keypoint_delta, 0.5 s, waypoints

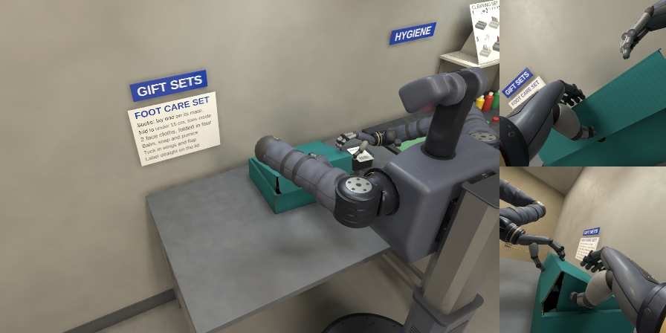R 377 833 1255, -75 54 -37, -62 -77 13, 60, tips 15 9 124, 21 84 125, 4 84 125, -12 84 122, -27 87 109. L 233 847 1152, -26 74 62, 28 67 -69, 63, tips 15 -7 125, 21 -85 126, 4 -85 125, -13 -85 122, -27 -86 109. Base. Camera 1809, -2 58 81, 100 3 0

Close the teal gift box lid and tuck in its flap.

R500500501502504498497497500t500500500i500500500m500500500r500499500l500500500 L498497502501497503505506496t500494500i500502500m500502500r500504500l500503500 B500500500
